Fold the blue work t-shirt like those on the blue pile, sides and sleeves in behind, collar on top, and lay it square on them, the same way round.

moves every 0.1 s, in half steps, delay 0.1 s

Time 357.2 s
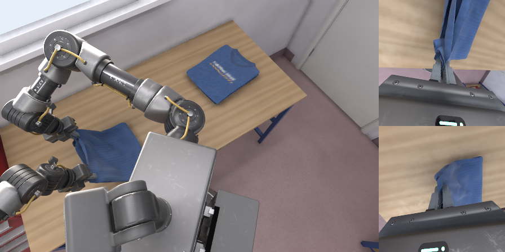C566 R374715335505599511585490551006e412620362 L400715291521596520582471549007e367625222

R511458505497498507500 L513456506496500503500
R511464505497500505500 L511462505
R506472505498500504500 L507472503
R504482502 L504484502
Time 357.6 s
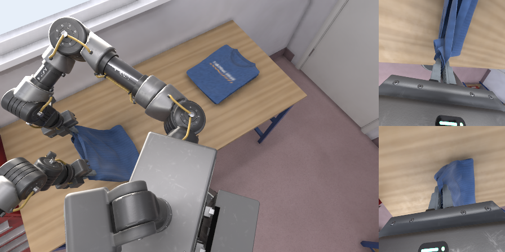C566 R375708336501600509585494552006e416616366 L402708292520596519583473550007e369620223

R500490500 L500492500
R500496500
hold
hold
hold
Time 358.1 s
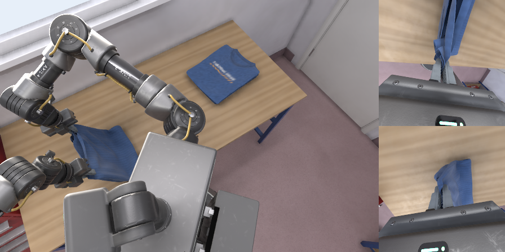C566 R376707336501600509585494552006e418614367 L402707292520596519583473550007e369619224

R500500500499500502500
hold
hold
L502500501499500502500
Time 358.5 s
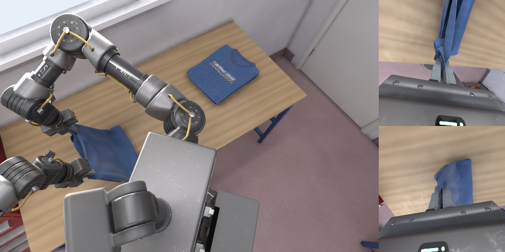C566 R376707336500600509585495552006e418614367 L402707292520596519583473549007e369619224

hold
R503498499 L503498499
R504494500 L503494499
R505490503498500504500 L505490503498500499500
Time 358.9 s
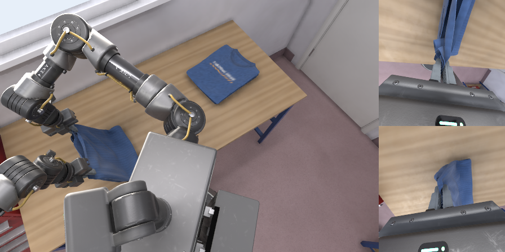C566 R376706336500600509585495552006e418614367 L402706292519596518583474550007e370618224

R507484503496500505500 L509484504
R513478506495500506500 L514478507497500501500
R515472510495500506500 L518472509497500501500
R517466511494498508500 L519466511497500501500
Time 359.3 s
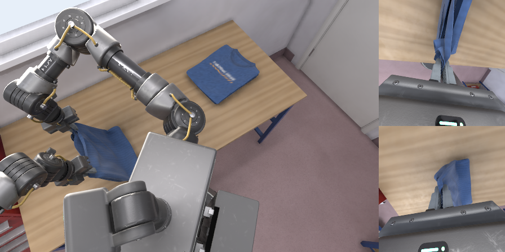C566 R378703337497600506585500552006e422612372 L405703293519597517583475550007e371615226

R518462513493498510500e544478537 L519462511496500500500
R520460514492498512500e550478540 L518460513495500502500
R519460516492500512500e551480538 L519460516
R517460515490500511500 L519458516496500500500
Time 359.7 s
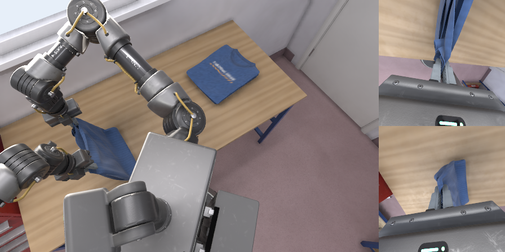C566 R381695340489599501584509553006e431608379 L408695296518597514583477551007e375610229

R517460515490500511500 L517460515496500500500
R515458514492500512500 L515458514495500502500
R515458514493498510500 L517460515
R514458516492498512500 L516458517496500503500
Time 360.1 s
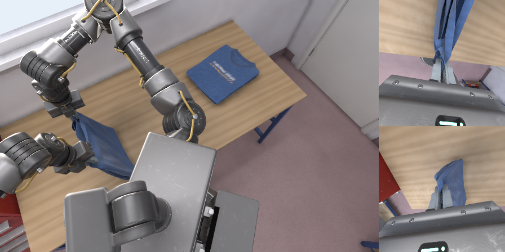C566 R384688342483598496583517552006e439607385 L411688299518598512583479551007e379605232

R512460517492500512500 L514460516496500503500
R511460519491500514500 L511458519496500503500
R511460519492500512500 L510460520496500503500
R508458520492498512500 L507460521498500504500
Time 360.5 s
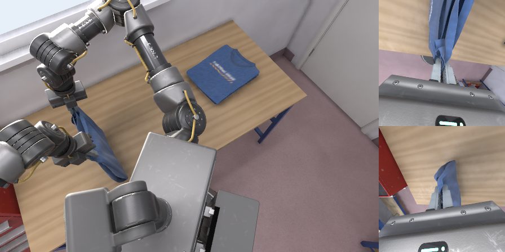C566 R387680346474596490581528552006e452606393 L414679303516598509584482552007e386598236

R507458523491498514500 L507460521498500504500
R504458524491500514500 L505460522498500504500
R505462522492500512500 L505462522496500503500
R503466521493500510500e541500516 L504466520498500504500
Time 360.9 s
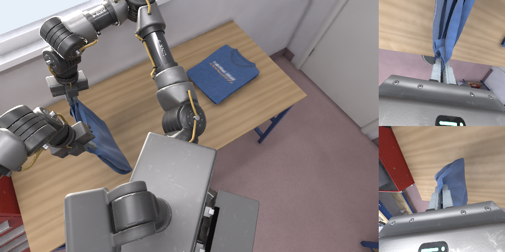C566 R388672351466593484578537550006e461607397 L415672307513599508584484552007e392593240

R502472519496500509500 L503474517498500504500
R500478513497500507500 L501480512
R501486507497500505500 L501486507499500502500
R500492504 L500490504
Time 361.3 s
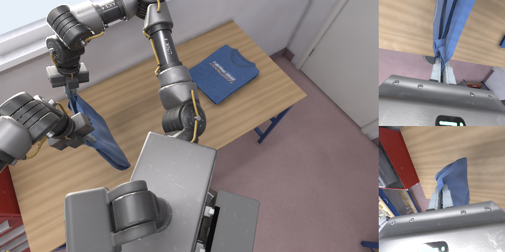C566 R388668354462591482576542549006e466607399 L415668310512599507584486552007e396591242

R499496502
hold
hold
hold
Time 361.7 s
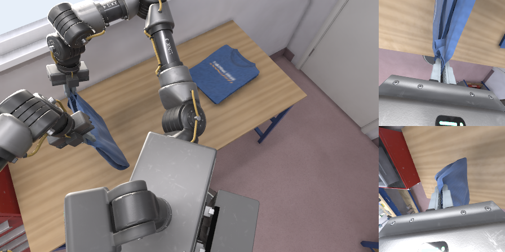C566 R388667354461590481576543549006e467608400 L415667310511599507584487552007e397590242

hold
hold
hold
hold
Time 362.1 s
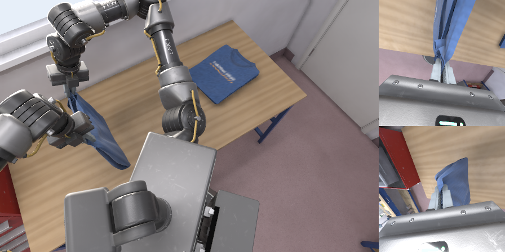C566 R388667354461590481576543549006e467608400 L415667310511599507584487552007e397590242

hold
hold
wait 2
B497500501
B492500502
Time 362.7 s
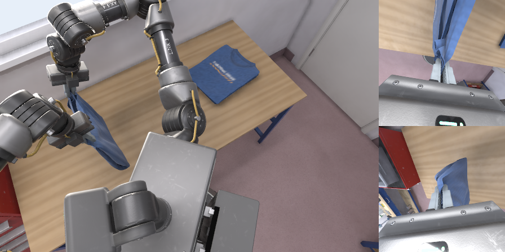C566 R388667354461590481576543549006e467608399 L415667310511599507584487552007e397590242

B486500504
B480500507
B474500509
B468500510
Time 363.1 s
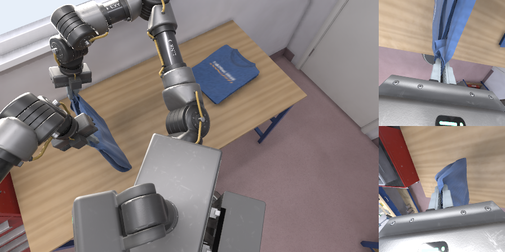C566 R393667351462590481575543550006e472608397 L421667307512599507584486553007e405590238

B463500511
B458499513
B453499516
B448499516
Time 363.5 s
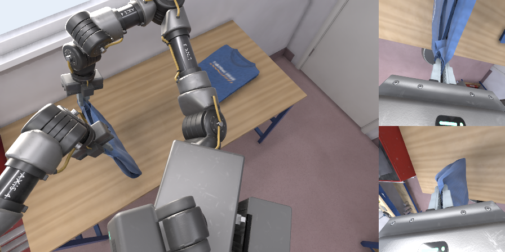C566 R403667344462590480574543553006e480608393 L432667301511599508582486556007e418590232

B444499516
B440499518
B436499520
R501498498 B433499521
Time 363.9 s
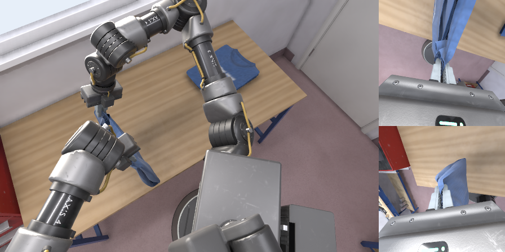C566 R424667331464590477570542557006e501608384 L456667291511599508578486561007e449590220

L504498497 B431499522
B427498523
B428498523
B427499522
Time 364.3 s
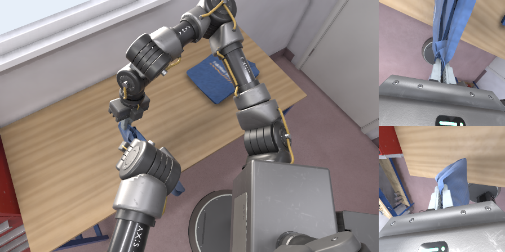C566 R448667318465590475566543562006e520608377 L483667280510599509574487566007e480590209

B425499522
B426498524
B425498525
B427498522
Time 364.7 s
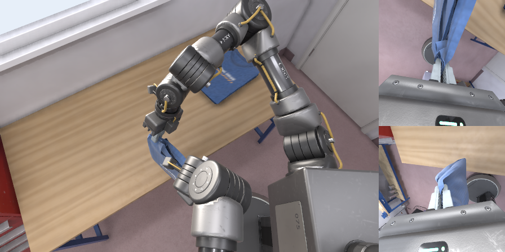C566 R471667309467590473562543565006e537608372 L508667273509599509570487570007e506590203

B428498522
B430498522
B432499520
B436499518
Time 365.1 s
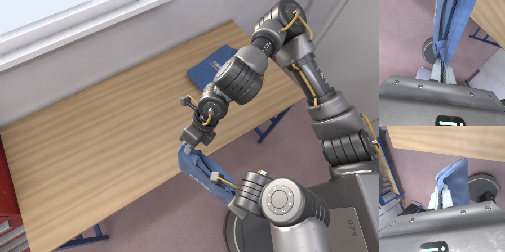C566 R497667299469590471558543570006e558608367 L536667266509599510565487575007e539590196

B438499520
B443499519
R497500501 B446499517
R499500502 B451499515
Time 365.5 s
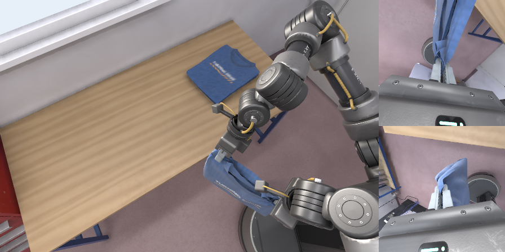C566 R520667293470590469554543573006e577608364 L561667262508599511561487578007e568590192

B457499513
B461499511
B467499510
B473500508
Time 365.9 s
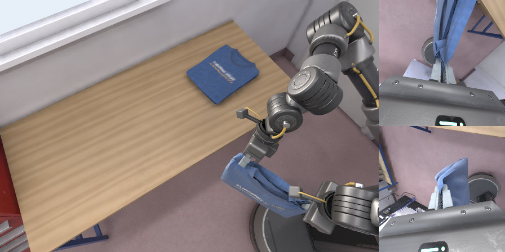C566 R537667290472590468550543575006e591608363 L579667260507599511557487581007e589590190

L498500499 B479500505
B484500505
B491500504
hold
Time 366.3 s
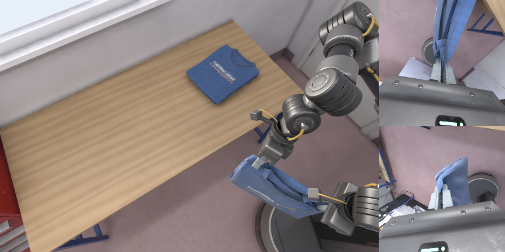C566 R546667288472590467549543576006e598608363 L588667260507599511556487582007e599590190

hold
hold
hold
hold
